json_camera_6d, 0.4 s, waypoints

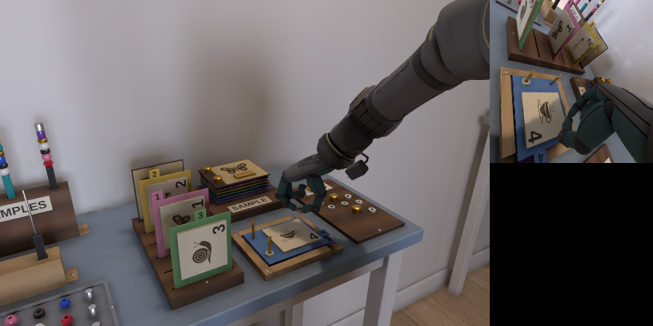R 95 86 657, 2 92 40, -92 -14 37, 3, tips 15 27 90, 15 49 92, 5 38 54. Base. Camera 399, -2 -92 -40
{"arm": {"position": [0.095, 0.086, 0.657], "rotation": [-0.396, 0.376, -0.838, -0.918, -0.145, 0.369], "gripper": 0.003, "thumb": [0.015, 0.027, 0.090], "index": [0.015, 0.049, 0.092], "middle": [0.005, 0.038, 0.054]}, "base": [0.000, 0.000, 0.000]}

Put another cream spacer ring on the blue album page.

{"arm": {"position": [0.014, 0.090, 0.637], "rotation": [-0.367, 0.381, -0.848, -0.930, -0.132, 0.343], "gripper": 0.000, "thumb": [0.015, 0.031, 0.089], "index": [0.016, 0.045, 0.090], "middle": [0.005, 0.038, 0.054]}, "base": [0.000, 0.000, 0.000]}
